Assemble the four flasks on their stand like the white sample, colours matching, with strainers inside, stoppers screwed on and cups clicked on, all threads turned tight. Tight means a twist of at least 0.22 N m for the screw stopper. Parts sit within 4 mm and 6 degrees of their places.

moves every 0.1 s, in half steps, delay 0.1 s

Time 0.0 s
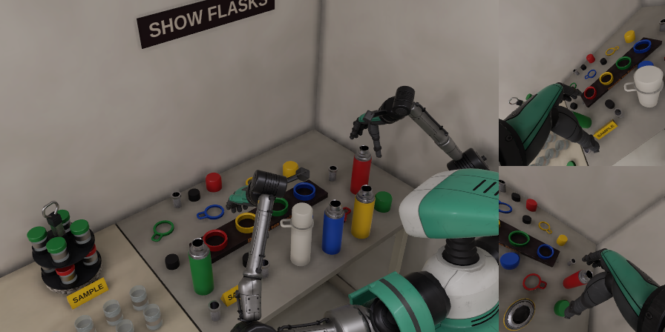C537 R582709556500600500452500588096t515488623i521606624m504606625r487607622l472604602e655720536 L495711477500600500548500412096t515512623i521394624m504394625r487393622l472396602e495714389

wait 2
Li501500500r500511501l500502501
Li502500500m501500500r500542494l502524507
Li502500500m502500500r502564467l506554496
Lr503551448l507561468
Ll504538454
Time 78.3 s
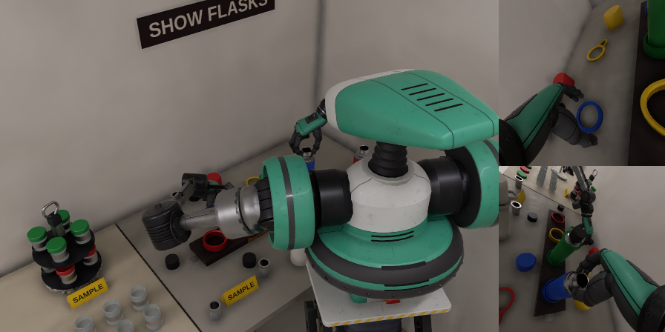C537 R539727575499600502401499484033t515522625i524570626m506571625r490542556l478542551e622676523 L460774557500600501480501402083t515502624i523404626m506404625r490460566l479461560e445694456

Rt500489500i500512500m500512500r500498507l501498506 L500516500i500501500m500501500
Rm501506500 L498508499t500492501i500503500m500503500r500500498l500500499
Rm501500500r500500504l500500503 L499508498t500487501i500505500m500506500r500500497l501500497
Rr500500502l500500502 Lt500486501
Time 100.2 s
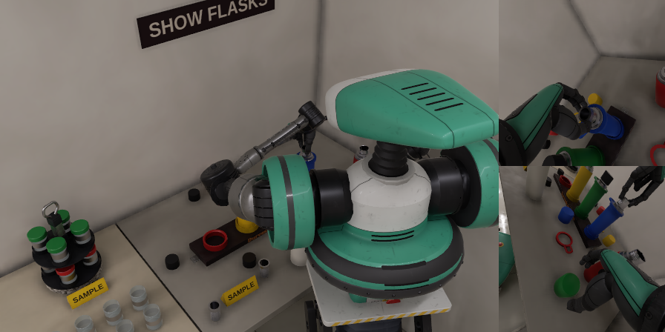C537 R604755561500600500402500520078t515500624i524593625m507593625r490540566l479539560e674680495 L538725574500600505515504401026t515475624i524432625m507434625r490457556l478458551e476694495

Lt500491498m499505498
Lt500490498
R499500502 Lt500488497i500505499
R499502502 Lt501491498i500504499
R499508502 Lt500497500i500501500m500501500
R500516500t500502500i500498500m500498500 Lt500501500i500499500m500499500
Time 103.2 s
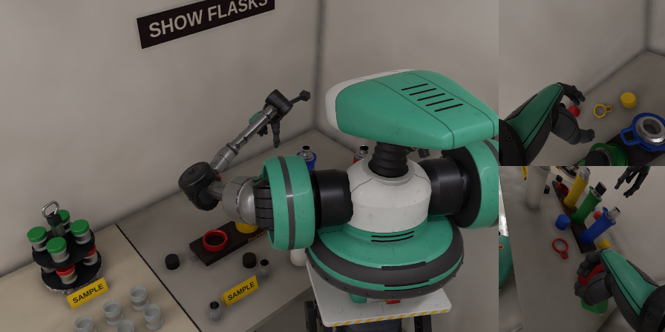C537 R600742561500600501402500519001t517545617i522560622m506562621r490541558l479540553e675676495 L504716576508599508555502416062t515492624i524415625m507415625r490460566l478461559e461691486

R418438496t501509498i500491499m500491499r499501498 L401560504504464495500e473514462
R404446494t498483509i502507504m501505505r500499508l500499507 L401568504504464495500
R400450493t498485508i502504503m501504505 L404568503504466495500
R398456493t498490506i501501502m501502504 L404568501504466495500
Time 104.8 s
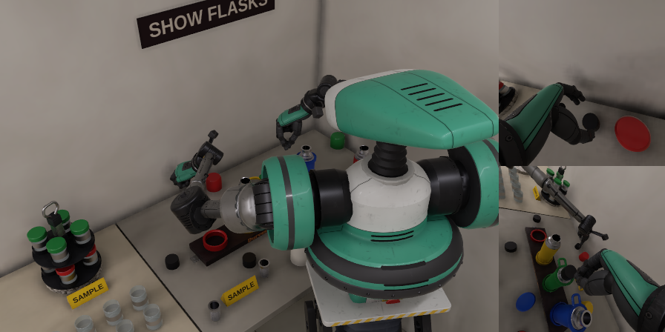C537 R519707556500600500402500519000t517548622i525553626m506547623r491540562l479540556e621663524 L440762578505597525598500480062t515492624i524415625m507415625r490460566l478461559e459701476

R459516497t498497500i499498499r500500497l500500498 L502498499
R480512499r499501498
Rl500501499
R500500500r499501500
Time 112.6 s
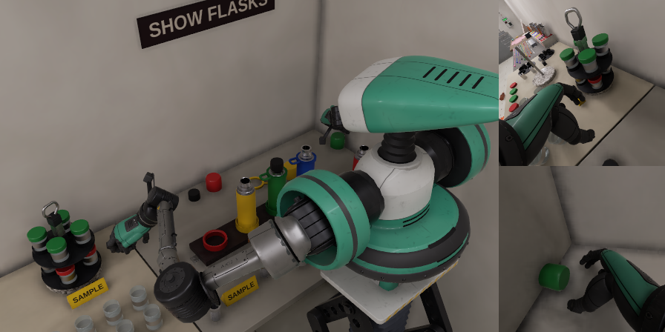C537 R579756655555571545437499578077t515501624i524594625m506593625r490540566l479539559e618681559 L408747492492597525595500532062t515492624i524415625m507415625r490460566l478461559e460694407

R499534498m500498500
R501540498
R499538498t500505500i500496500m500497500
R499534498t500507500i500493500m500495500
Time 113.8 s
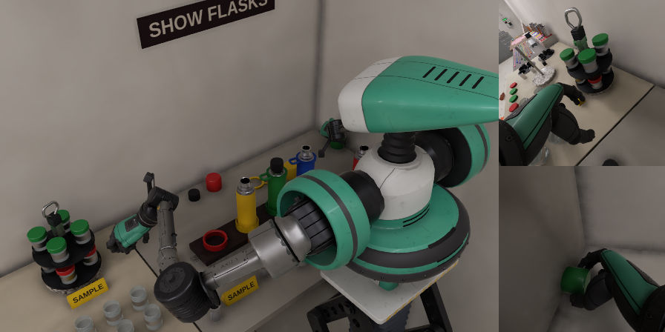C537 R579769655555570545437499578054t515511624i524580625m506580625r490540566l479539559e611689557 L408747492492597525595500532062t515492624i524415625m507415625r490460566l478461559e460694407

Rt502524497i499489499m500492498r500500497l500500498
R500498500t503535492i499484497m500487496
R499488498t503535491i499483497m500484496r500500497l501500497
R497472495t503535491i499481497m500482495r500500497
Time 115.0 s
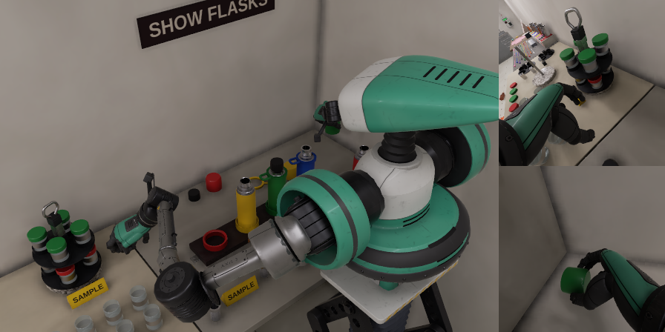C537 R568740639552571548433499574049t515514624i525578625m507579625r491541557l479541552e627673560 L408747492492597525595500532062t515492624i524415625m507415625r490460566l478461559e460694407

R454424427501494498500
R449436420499494498500
R443448412498492499500t504535491r500502499
R440454409498490499500
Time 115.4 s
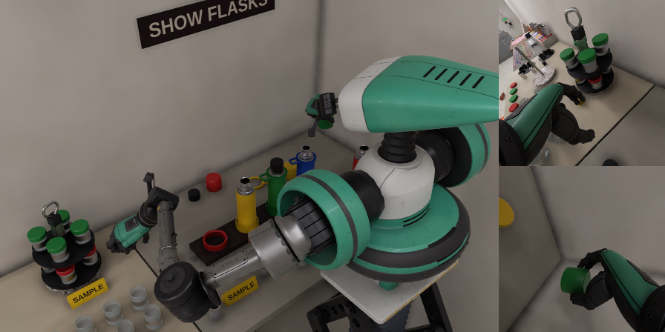C537 R558725624550570550430499571049t515514624i525578625m507579625r490541557l478541551e630667560 L408747492492597525595500532062t515492624i524415625m507415625r490460566l478461559e460694407

R439458406500492500500e476482506
R439460406500492500500
R440460407499492498500
R440458407498490499500
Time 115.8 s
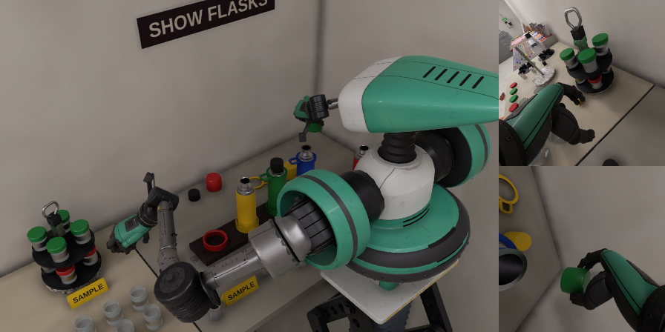C537 R544715603546570554425499566049t515514624i525578625m507579625r490543556l478541551e624663561 L408747492492597525595500532062t515492624i524415625m507415625r490460566l478461559e460694407

R440462407500490500500
R440466407500492500500e443484503
R439474405498492499500e434484500
R437480404500490500500e426488498
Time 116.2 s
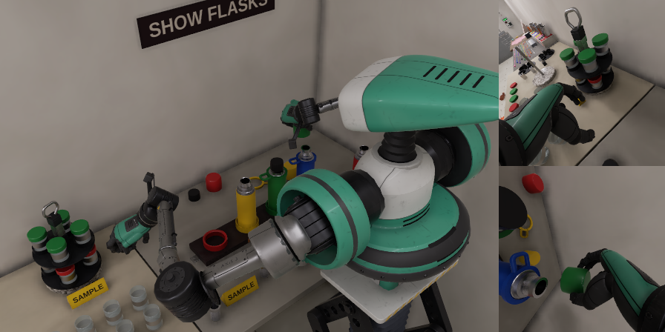C537 R533709586543570557421499561049t515514624i525578625m507579625r490543556l478541551e616662561 L408747492492597524595500532062t515492624i524415625m507415625r490460566l478461559e461694407

R438494402501490498500e421500493
R439498405501492498500e420504490
R443492414499492502500e422496483
R455516423498492499500e434512484
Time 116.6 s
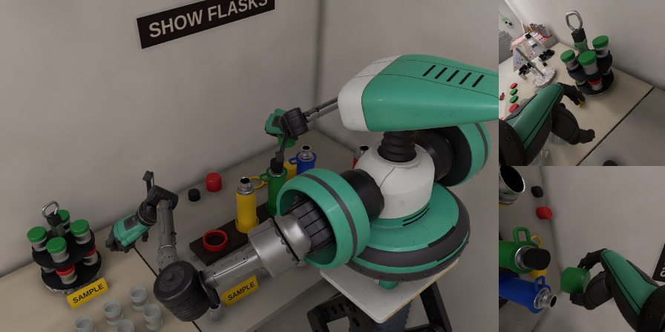C537 R520707566539570560417499555049t516514624i525578625m507579625r490543556l478541551e600660560 L408747493491596525595500532062t515492624i524415625m507415625r490460566l478461559e460693407

R463506444500494500500
R478522461498496499500
R489512480
hold
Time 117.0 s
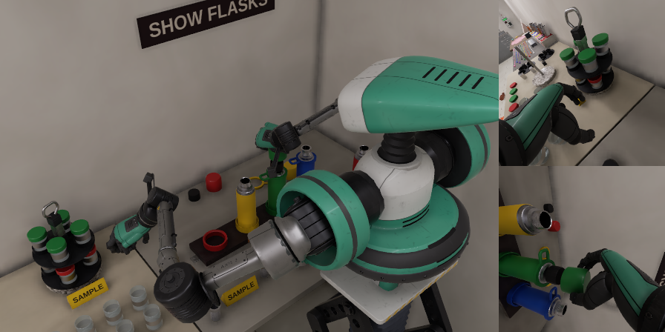C537 R513710555537571561415500552049t516514624i525578625m507579625r490543556l478541551e589662557 L408747492492597525595500532062t515492624i524415625m507415625r490460566l478461559e460694407

hold
hold
R500502500498500501500
R499504502493500502500
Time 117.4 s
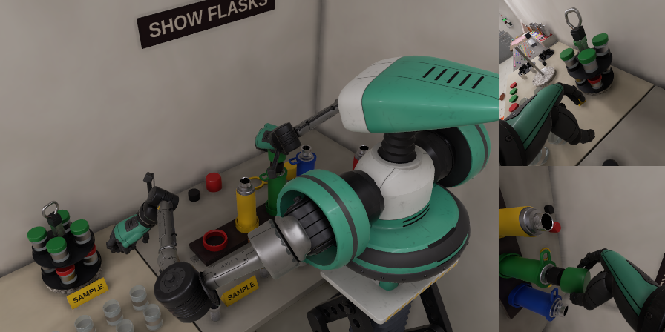C537 R513710555537571560415500552049t516514624i525578625m507579625r490543556l478541551e588663557 L408747492492597525595500532062t515492624i524415625m507415625r490460566l478461559e460694407

R501506502488500505500
R501512502485500508500
R502520501488500505500
R502526501
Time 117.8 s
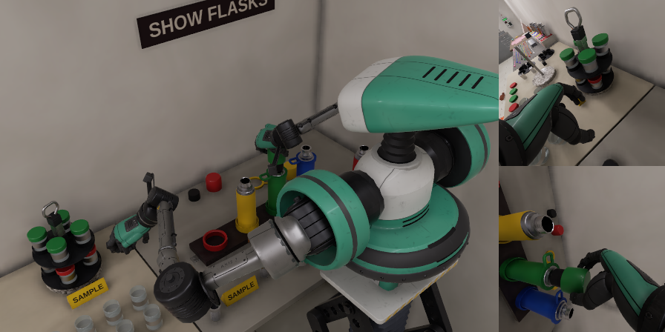C537 R513713555533577554415500552049t516514624i525578625m507579625r490543556l478541551e591664558 L408747492492597525595500532062t515492624i524415625m507415625r490460566l478461559e460694407

R500532500
R500534500
R500530500
R500528500
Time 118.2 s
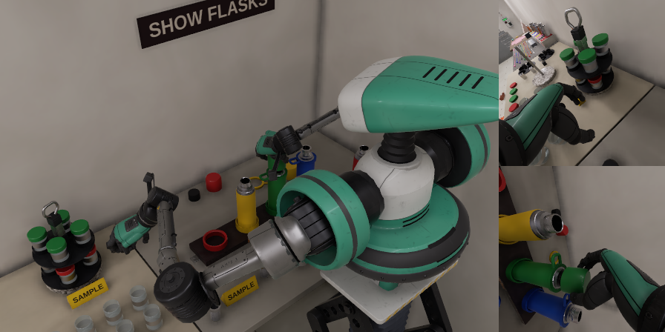C537 R513719555534578553415501552049t516514624i525578625m507579625r490543556l478541551e591667558 L408747492492597525595500532062t515492624i524415625m507415625r490460566l478461559e460694407

R500520500e500502500
R500516500
R500512500
R501516498
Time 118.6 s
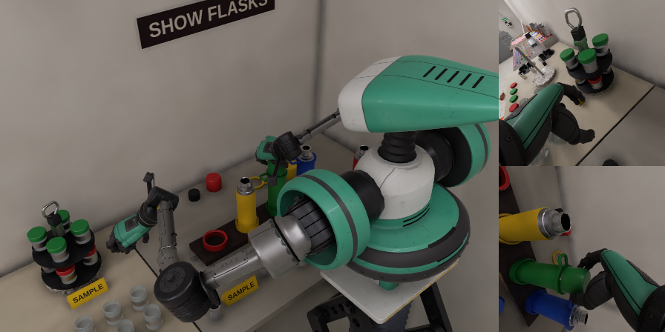C537 R513723555533577554415501552049t515514624i524578625m507579625r490543556l478541551e591669558 L408747492492597525595500532062t515492624i524415625m507415625r490460566l478461559e461694407

R502518501i497482496m499484496
R501522502498500499500
R503526503
R503528503
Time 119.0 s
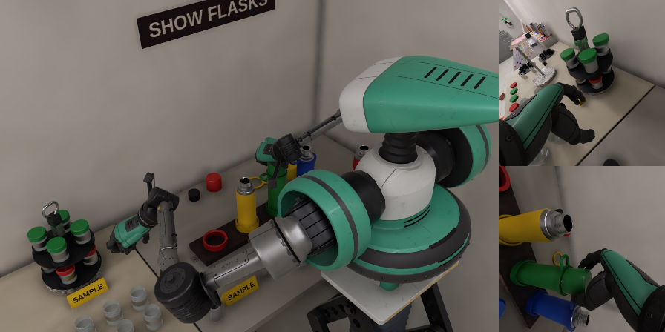C537 R512724555533577554415500552049t512514624i523577625m505579625r490543556l478541551e590670558 L408747492492597525595500532062t515492624i524415625m507415625r490460566l478461559e461694407

Rt506536491i500483497m501483496
hold
R505514505
R505506505
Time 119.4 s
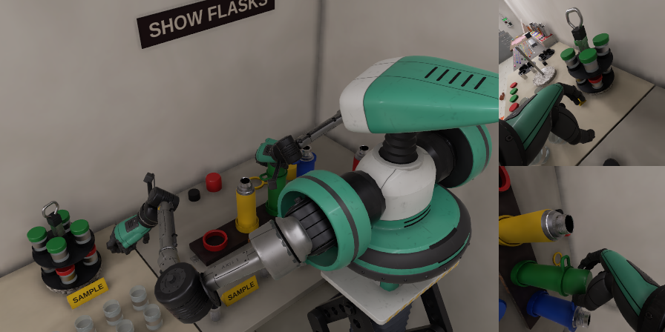C537 R512725554533577554415499552049t510514624i523577625m505579625r490543556l478541551e590670557 L408747492492597525595500532062t515492624i524415625m507415625r490460566l478461559e461694407

R505496505
R503488505
R503482503
R502480501
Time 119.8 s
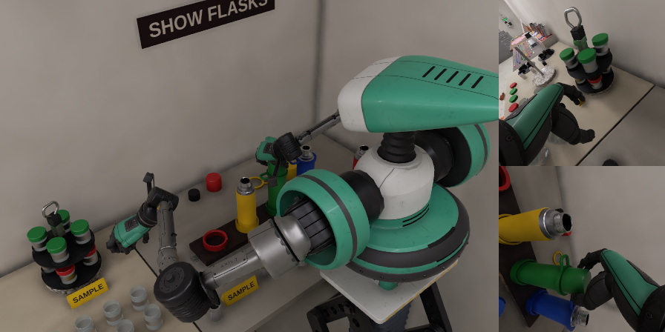C537 R513723555533578553415501552049t514514624i525577625m506579625r490543556l478541551e591670558 L408747493492597524595500532062t515492624i524415625m507415625r490460566l478461559e460694407

R501486498t502535491
R499492498
hold
R501496498
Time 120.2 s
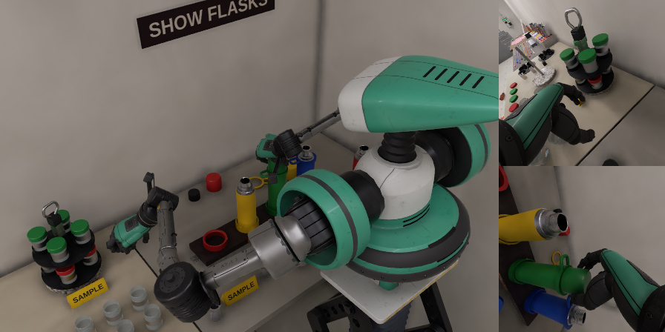C537 R513721555533578553415501552049t514514624i525577625m506579625r490543556l478541551e591669558 L408747492492597525595500532062t515492624i524415625m507415625r490460566l478461559e460694407

hold
hold
R500504500
R500510500
R501510498
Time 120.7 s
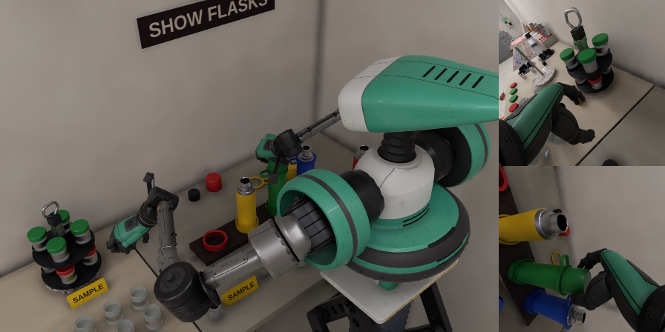C537 R513721555533578553415501552049t513514624i525577625m506579625r490543556l478541551e591669558 L408747492492597525595500532062t515492624i524415625m507415625r490460566l478461559e460694407

R501508498t500527495i498487498m500487497
R500506500t500509499i499496499m500495499
R500504500502502501500t500499500i500501500m500501500
Rt500499500
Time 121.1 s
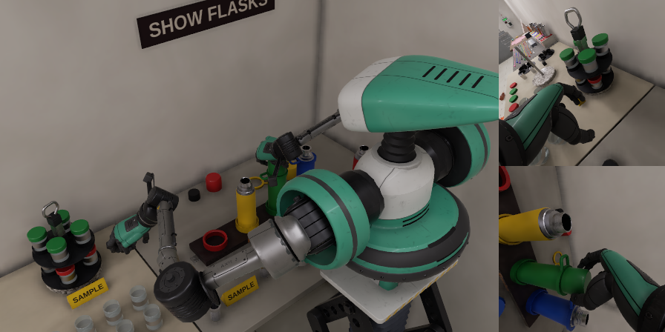C537 R513724555533578553415501552050t513513624i525578625m507579625r490543556l478541551e591670558 L408747492492597524595500532062t515492624i524415625m507415625r490460566l478461559e460694407

Rt500499500i500502500m500502500
R502500501t500499500i500502500m500502500
Rt501495500i500506500m500506500r500499501l500499501
Rt501490499i499510500m500510500r500499502
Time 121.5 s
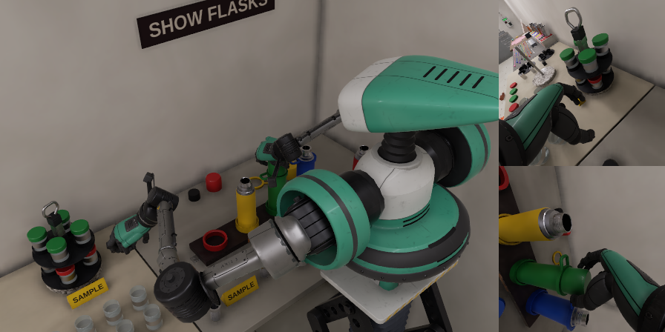C537 R513724555534577554415500553055t513510624i525580625m507582625r490543556l478541551e591670558 L408747492492597525595500532062t515492624i524415625m507415625r490460566l478461559e461694407

Rt501489500i499511500m500511500r500498506l500499504
Rt501494500m500506500r500499504l500499504
Rl501499506
R501492498r500498503
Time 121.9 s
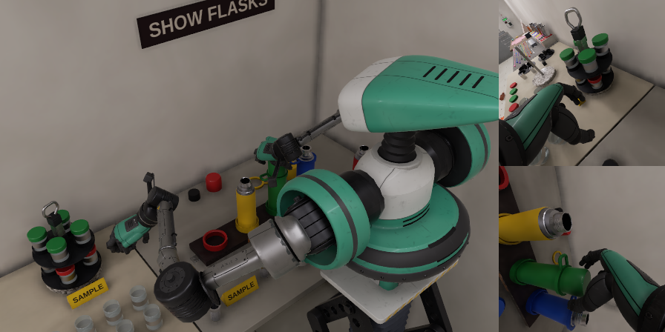C537 R513724555534577554415500553077t514500624i524591625m507592625r490541561l478540554e591670558 L408747492492597525595500532062t515492624i524415625m507415625r490460566l478461559e461694407

R501480498t500501500r500498503l501499504e501484502
R499464496498500501500r500499503l500500502
R501450490r500500502
R500446477498500501500
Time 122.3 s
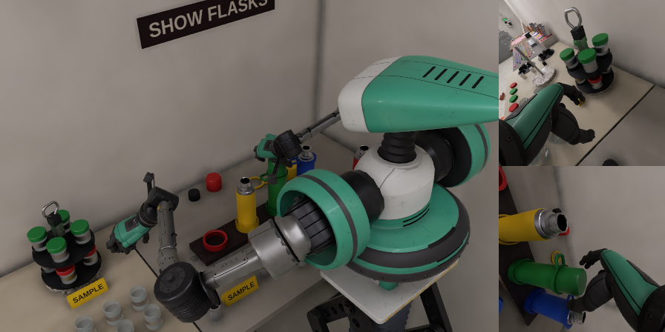C537 R513720555533578553415500553076t515501624i524592625m507592625r490539564l479539559e591668558 L408747492492597525595500532062t515492624i524415625m507415625r490460566l478461559e460694407

R500454463495500503500r500501501
R499466442493500504500r500501501
R500476423490500506500
R501488413490500508500e466492487
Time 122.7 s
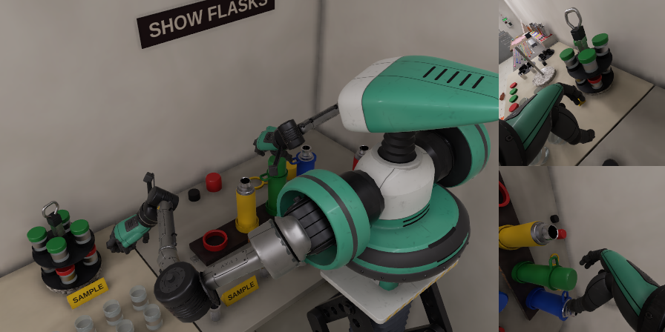C537 R513710545531581550415500553076t515501624i524592625m507592625r490540565l478539559e588665557 L408747492492597525595500532062t515492624i524415625m507415625r490460566l478461559e460694407

R501496419490502508500e463470484
R501500434492502506500e467462485
R502504449493500504500e477462487
R500504469e486474492
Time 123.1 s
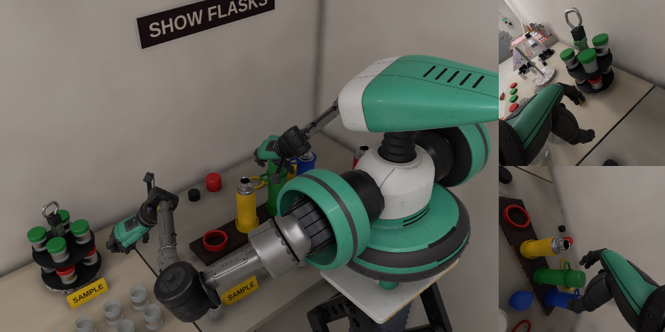C537 R513710531527585545415499553076t515501624i524592625m507592625r490540566l478539559e582661555 L408747492492597525595500532062t515492624i524415625m507415625r490460566l478461559e461694407

R499498487
hold
hold
hold
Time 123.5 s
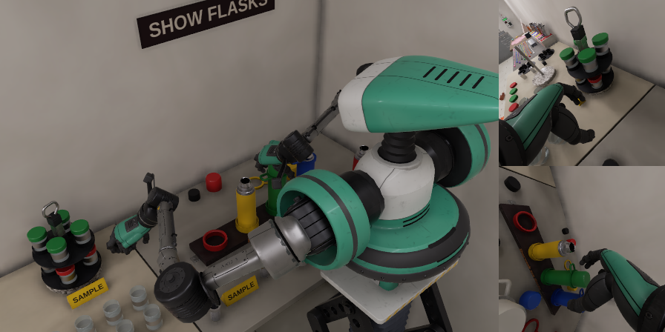C537 R512710526526586543415499553076t515501624i524592625m507592625r490540566l478539559e580657553 L408747492492597525595500532062t515492624i524415625m507415625r490460566l478461559e461694407

B500500497
B499502487
B497504472
B495507457
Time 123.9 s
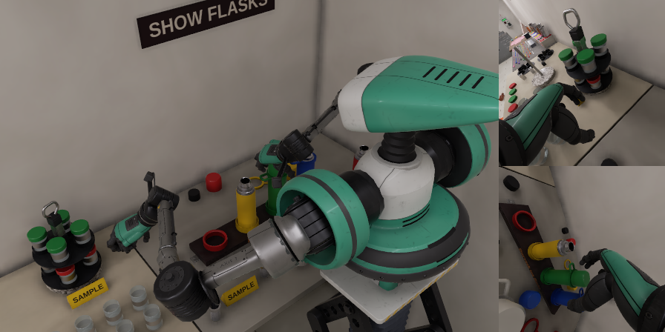C537 R513710527527586543416499554076t515501624i524592625m507592625r490540566l478539559e581657553 L408747494492597525595500531062t515492624i524415625m507415625r490460566l478461559e460694408

B494508444
B493510435
B493511428
B493511425
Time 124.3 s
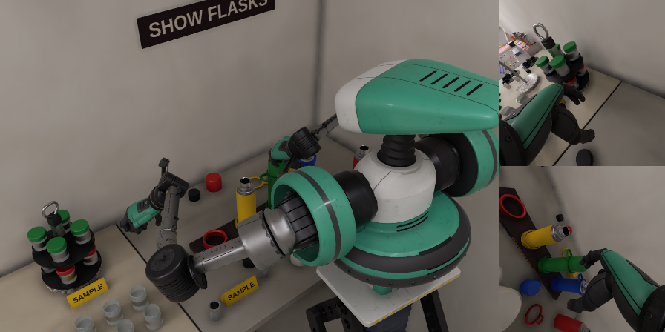C537 R526710532534586537427499568076t515501624i524592625m507592625r490540566l478539559e600657544 L417747518496597526599500514062t515492624i524415625m507415625r490460566l478461559e451694426

B493511424
B493511428
B493510435
B494508445
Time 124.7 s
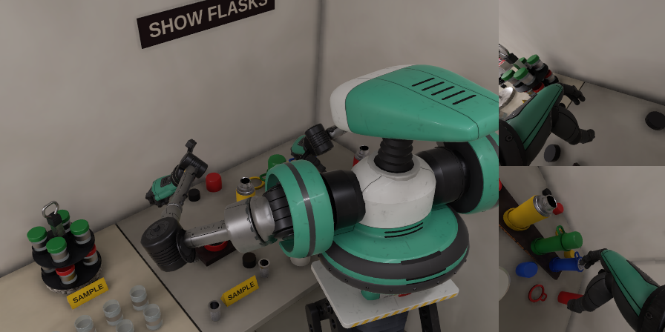C537 R540710535540586530441499581076t515501624i524592625m507592625r490540566l478539559e613657534 L431747542501597526600500495062t515492624i524415625m507415625r490460566l478461559e447694443

B496506456
B497504470
B499502486
hold
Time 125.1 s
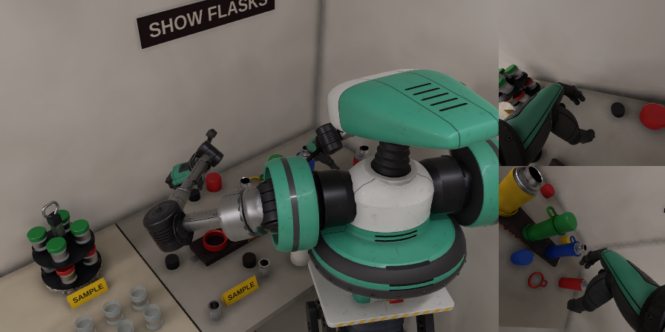C537 R551710535544586524452499588076t515501624i524592625m507592625r490540566l478539559e623657524 L443747557505597525598500481062t515492624i524415625m507415625r490460566l478461559e446694457

hold
hold
hold
L499506512
